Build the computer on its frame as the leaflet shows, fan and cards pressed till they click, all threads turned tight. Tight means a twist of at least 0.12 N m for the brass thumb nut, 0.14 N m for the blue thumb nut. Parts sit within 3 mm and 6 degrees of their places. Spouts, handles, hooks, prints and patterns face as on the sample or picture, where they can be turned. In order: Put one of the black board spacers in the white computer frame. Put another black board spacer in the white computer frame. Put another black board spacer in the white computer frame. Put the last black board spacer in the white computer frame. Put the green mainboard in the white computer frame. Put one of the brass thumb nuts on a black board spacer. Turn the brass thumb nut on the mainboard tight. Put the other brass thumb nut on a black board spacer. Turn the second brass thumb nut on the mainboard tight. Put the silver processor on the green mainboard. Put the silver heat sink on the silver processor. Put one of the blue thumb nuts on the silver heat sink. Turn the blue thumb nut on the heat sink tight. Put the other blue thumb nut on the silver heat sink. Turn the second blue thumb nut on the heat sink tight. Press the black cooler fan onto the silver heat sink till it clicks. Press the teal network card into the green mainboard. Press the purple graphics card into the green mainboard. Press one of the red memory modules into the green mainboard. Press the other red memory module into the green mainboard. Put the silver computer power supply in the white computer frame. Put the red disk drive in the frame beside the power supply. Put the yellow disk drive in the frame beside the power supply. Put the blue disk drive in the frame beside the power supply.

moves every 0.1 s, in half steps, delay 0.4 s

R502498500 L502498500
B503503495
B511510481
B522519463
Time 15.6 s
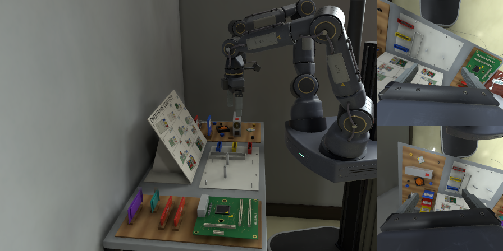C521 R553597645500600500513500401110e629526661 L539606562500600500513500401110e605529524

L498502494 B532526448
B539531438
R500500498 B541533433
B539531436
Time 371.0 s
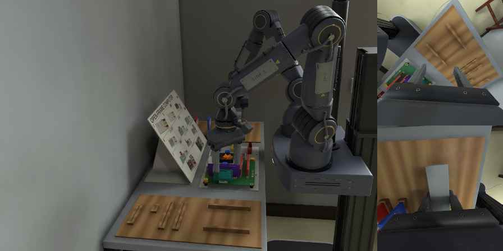C521 R557659676500600500599500485040e586533647 L524631496500600500415500448070e587527486

R486460439500536500500e519482456
R481470418500548500500
R478478402498558501500
R475480394498562501500
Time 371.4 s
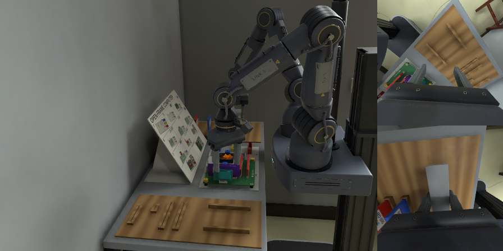C521 R557654674500600501598500480040e590530644 L524631497500600500415500448070e588527486

R476480396500562500500e496490432
R475480394500564500500e493492422
R475480394500564500500e494494420
R476480396498562501500e498498420
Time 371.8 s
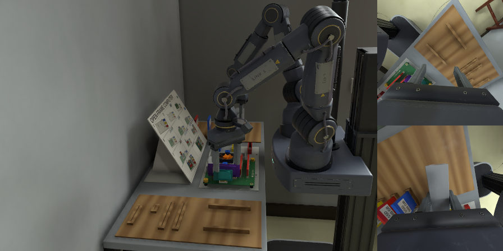C521 R553648658500600501587500450040e593526634 L524631497500600500415500448070e588527486

R476480396498562501500e503504415
R474480397498562501500
R474480399500560500500
R478484404500556500500
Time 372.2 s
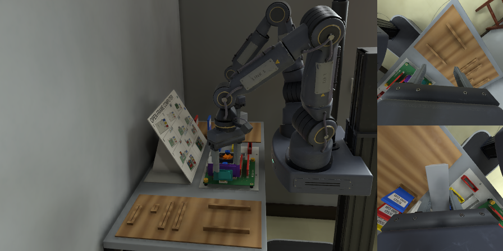C521 R547645636500600501556500417040e592524619 L524631496500600500415500448070e587527486

R480490416501550502500
R484502434499540503500
R489512455498528501500
R494526475498516501500
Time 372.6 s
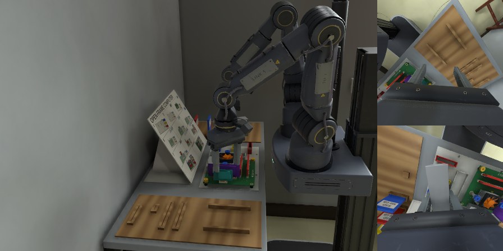C521 R542642615501600500514500401040e593526600 L524631496500600500415500448070e588527486

R496532489500508500500
R501532497e471518484
R501524502
R503516501
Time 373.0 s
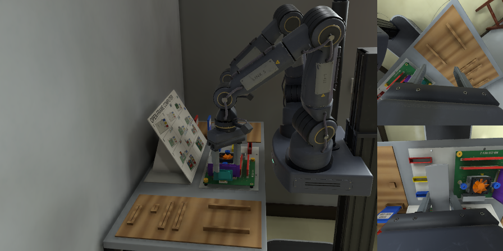C521 R539643600500600500485500401040e593529588 L524631496500600500415500448070e588527486

R503506501
R503500501
hold
hold
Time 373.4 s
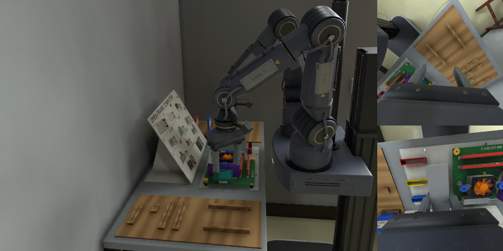C521 R538650599501600500481500402040e587532584 L524631496500600500415500448070e588527486

hold
hold
hold
R501494504
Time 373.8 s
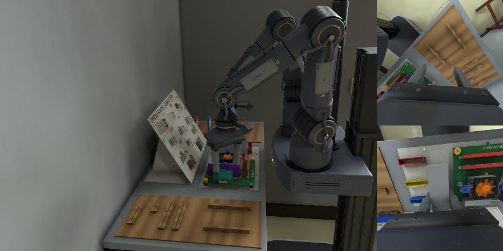C521 R538652599501600500481500402040e586533584 L524631496500600500415500448070e588527486

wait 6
R500502500499502503500
R500512500
R501520502
R503522501
R503520501
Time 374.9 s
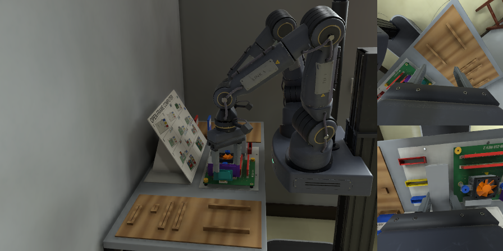C521 R538652599501600500481500402040e586533584 L524631496500600500415500448070e588527486

R503518501
R503516501
R504512501
R504512501
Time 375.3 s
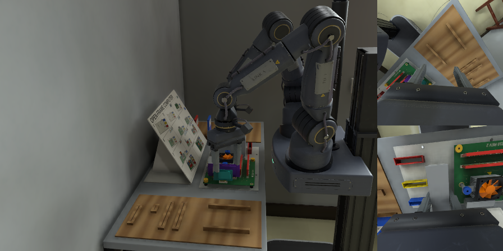C521 R537656599500600500480500402040e582534585 L524631496500600500415500448070e588527486

hold
hold
R504506501
R504498501
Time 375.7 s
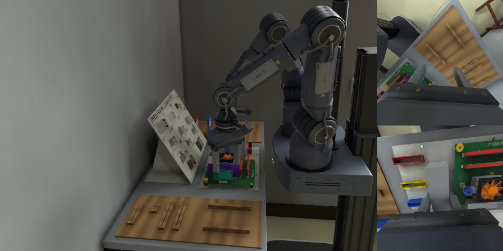C521 R537657599501600500480500402040e580535585 L524631496500600500415500448070e587527486

R504484501
R504470501
R504466501
R503474501
R501482502
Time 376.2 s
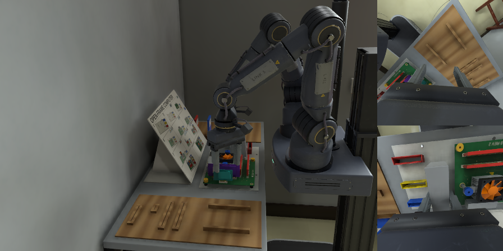C521 R537657599500600500480500402040e580535585 L524631496500600500415500448070e587527486

R500486500
hold
hold
hold
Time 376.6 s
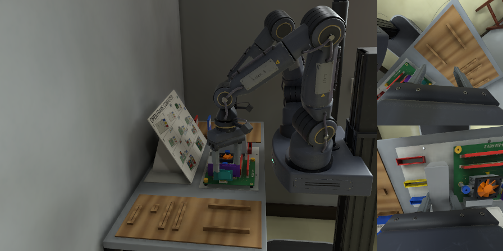C521 R538653599500600500480500402040e585533585 L524631496500600500415500448070e588527486

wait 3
R503502503
R503512503501500497500
R505520503
R503522501
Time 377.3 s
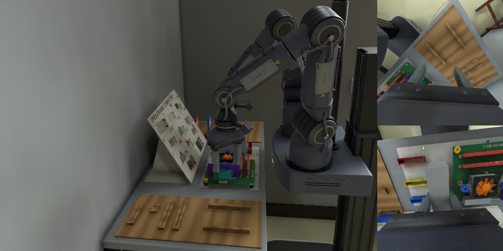C521 R537652599500600500480500402040e585532585 L524631496500600500415500448070e588527486

R503520501e480514496
R503516501e483512493
R503510501e488508496
R503512501e489510498
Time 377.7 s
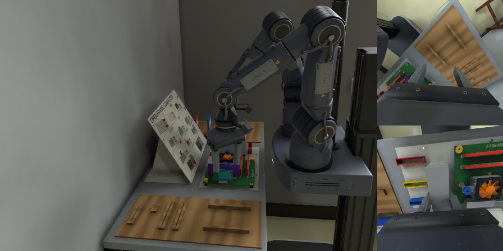C521 R538655599501600500480501402040e583534585 L524631496500600500415500448070e588527486

hold
hold
hold
R503506501
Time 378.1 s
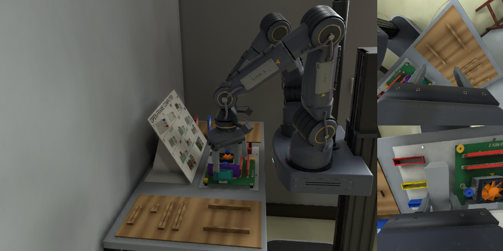C521 R538657599501600500480500402040e580535584 L524631496500600500415500448070e587527486

R503498501
R503484501
R503472501
R503466501
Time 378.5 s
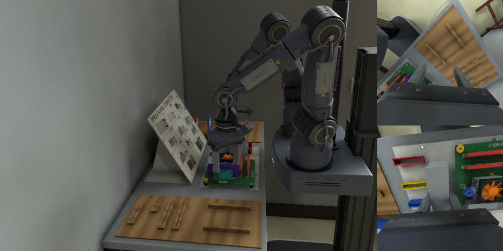C521 R538657599501600500480500402040e580535584 L524631496500600500415500448070e587527486

R503472501
R500482500
R500488500
hold
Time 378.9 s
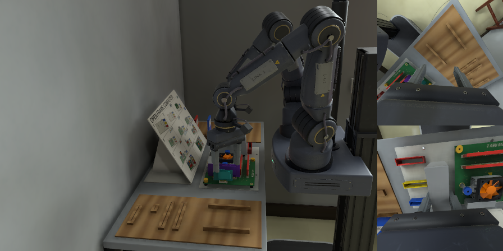C521 R538655599501600500480501402040e582534584 L524631496500600500415500448070e587527486

hold
hold
hold
hold
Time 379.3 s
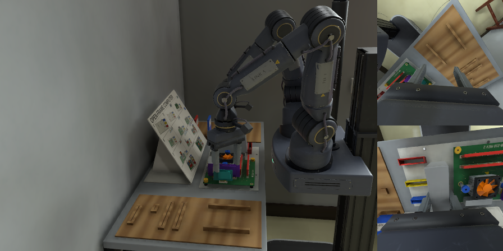C521 R538652599501600500480501402040e585533584 L524631496500600500415500448070e588527486

hold
R504502501
R506510500499498503500
R506518500
R504522501
R503520501
R502516499
R502510499
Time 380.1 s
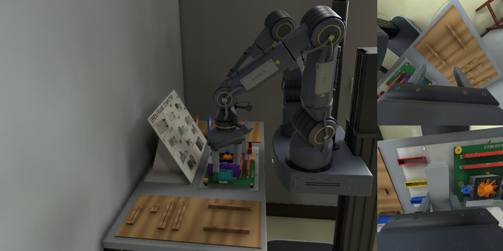C521 R538653599500600500481500402040e584533585 L524631496500600500415500448070e587527486

R502512499
hold
hold
R503506501
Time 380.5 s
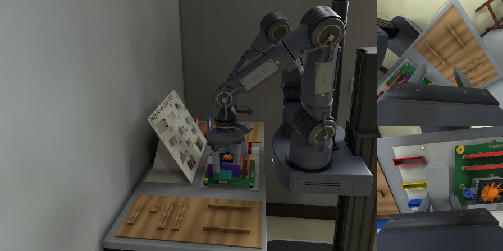C521 R538657599500600500481500402040e581535585 L524631496500600500415500448070e587527486

R503498501
R503484501
R503472501
R502466499
R502472499e518496492
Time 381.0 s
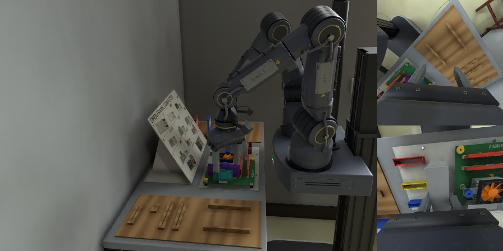C521 R538657599500600500481500402040e581535585 L524631496500600500415500448070e587527486

R503482501e512500492
R503488501e507502496
Re501500502
hold
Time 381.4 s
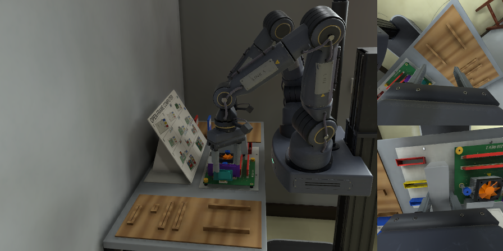C521 R538654599500600500481500402040e584533585 L524631496500600500415500448070e588527486

hold
hold
hold
hold
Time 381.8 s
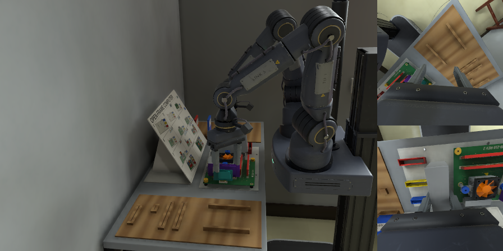C521 R538652599500600500481500402040e586533584 L524631496500600500415500448070e588527486

R501502502500500500500
R499510503
R499518503
R501520502
R503520501
R503516501500500500500
R503510501
R503510501
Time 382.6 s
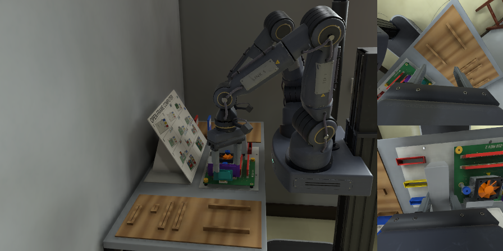C521 R538655599500600500481500402040e583534584 L524631496500600500415500448070e588527486

R503512501
hold
hold
R503504501
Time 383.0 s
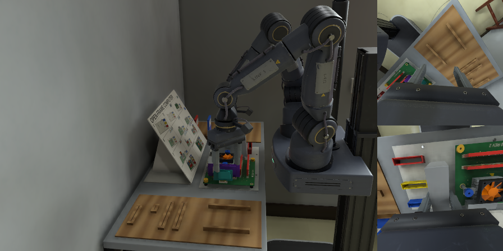C521 R538658599500600500481500402040e580535584 L524631496500600500415500448070e587527486

R503496501
R503484501
R503470501
R502466499500500500500
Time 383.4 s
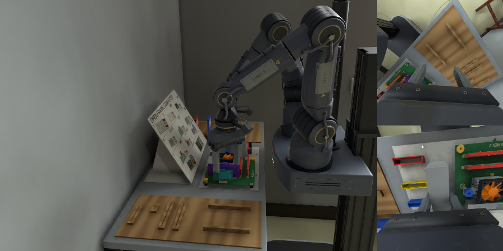C521 R538658599500600500481500402040e580535584 L524631496500600500415500448070e587527486

R502472499
R501482502
R501488502
hold
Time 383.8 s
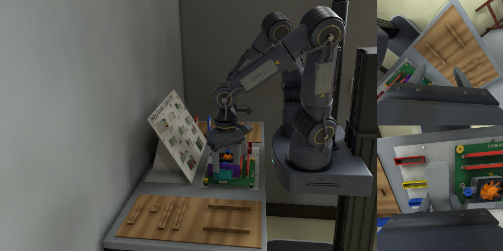C521 R538655599501600500481500402040e583534584 L524631496500600500415500448070e588527486

R503494501
R503494501
hold
hold
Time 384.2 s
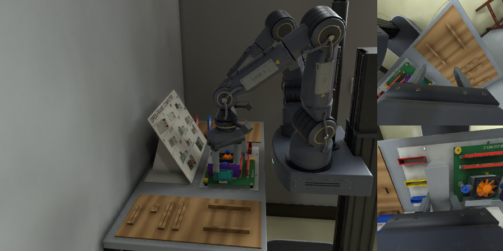C521 R538652599501600500481500402040e585533584 L524631496500600500415500448070e588527486

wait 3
R504502499
R504512499
R504518499
R503522501
R503520501
R503516501
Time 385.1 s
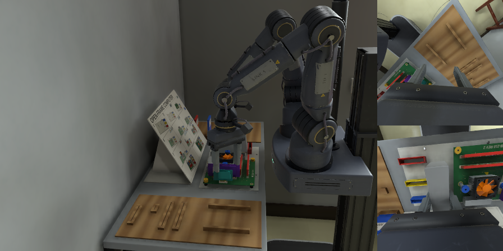C521 R538652599501600500481500402040e585533584 L524631496500600500415500448070e588527486

R502510499
R502512499
hold
hold
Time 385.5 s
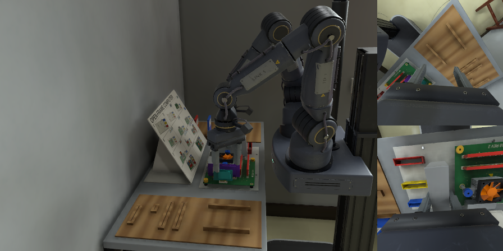C521 R538657599501600500481500402040e581535584 L524631496500600500415500448070e588527486

R502506499
R502498499
R502484499
R502470499
R503466501
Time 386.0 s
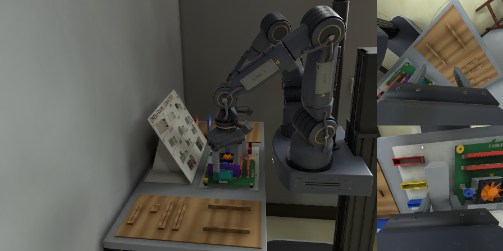C521 R538658599501600500481500402040e580535584 L524631496500600500415500448070e587527486

R504472501
R503482501
R502488499
hold
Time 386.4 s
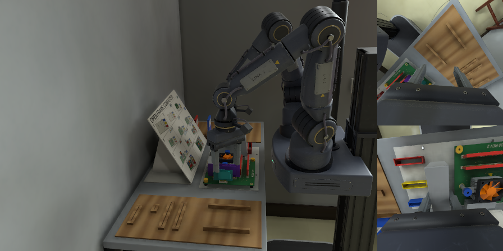C521 R538655599501600500481501402040e583534584 L524631496500600500415500448070e587527486

R503492501
hold
hold
R501496502
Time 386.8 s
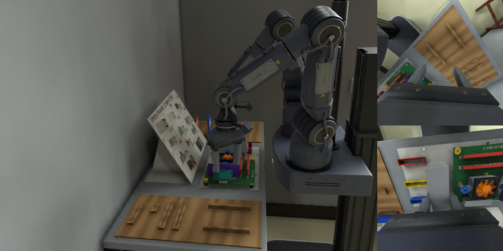C521 R538652599501600500481500402040e585533585 L524631496500600500415500448070e588527486

hold
hold
hold
R503502503
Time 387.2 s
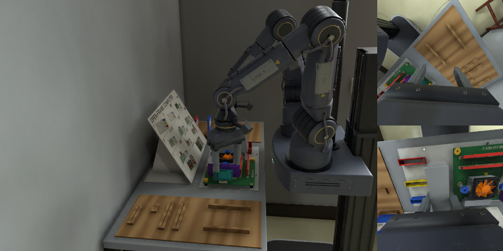C521 R538652599501600500481500402040e586533585 L524631496500600500415500448070e588527486

R504510505
R504518505
R501522504e479512494
R503520501e478514492
R503518501501500502500e484512495
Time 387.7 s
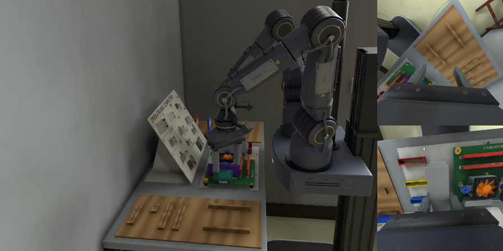C521 R538653599501600500481500402040e585533585 L524631496500600500415500448070e588527486

R503510501
R503512501
hold
hold
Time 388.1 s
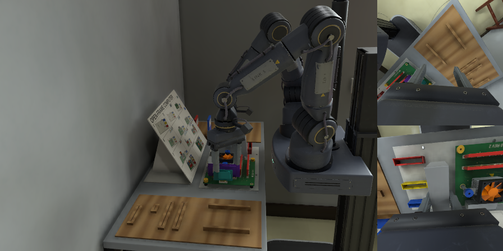C521 R538658599501600500481500402040e581535585 L524631496500600500415500448070e587527486

R503506501
R503496501
R503484503
R503470503
R503466501
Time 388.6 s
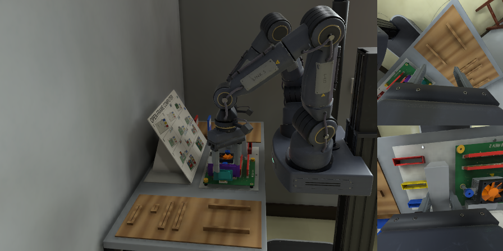C521 R538658599500600500481500402040e580535584 L524631496500600500415500448070e587527486

R503472501
R501482502
R500486500
hold
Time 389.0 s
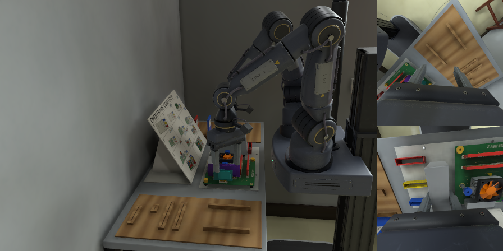C521 R538655600500600500481500402040e583534585 L524631496500600500415500448070e588527486

hold
hold
hold
hold
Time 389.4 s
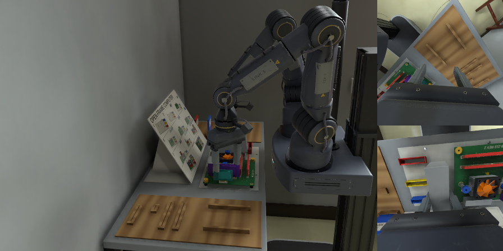C521 R538652599500600500481500402040e586533585 L524631496500600500415500448070e587527486

hold
R499498503502500506500
R494502502501500510500
R492506501503500514500
R492508501502502512500
R496514501503500508500
R501518502
R503518501
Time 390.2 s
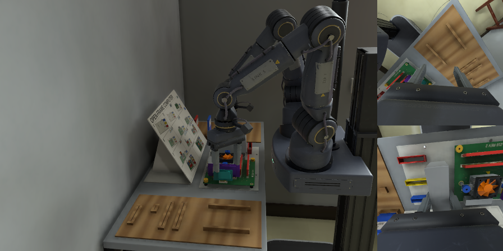C521 R537653600496600501481500402040e586532585 L524631496500600500415500448070e587527486

R503516501
R503510501
R503504501
hold
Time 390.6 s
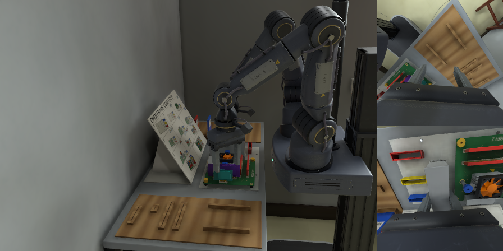C521 R536656600491600502481501402040e584533585 L524631496500600500415500448070e587527486

hold
R503502501500500500510
R503500501
hold
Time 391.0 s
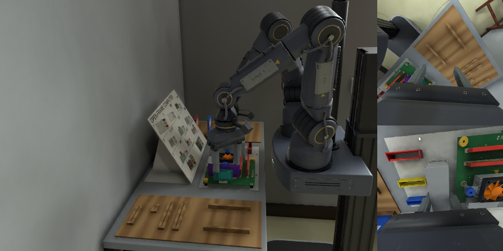C521 R536659600490600502481501402040e581535585 L524631496500600500415500448070e587527486

hold
hold
hold
hold
